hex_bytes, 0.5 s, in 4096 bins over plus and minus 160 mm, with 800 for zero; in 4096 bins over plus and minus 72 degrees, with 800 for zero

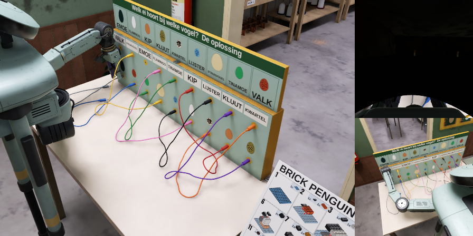R -306 844 1573, 13 99 10, 65 -1 -76, 26. Base. Camera 922, 0 58 82, 100 0 0

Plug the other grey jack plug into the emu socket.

6546707CE7DA77C973C8D800800800
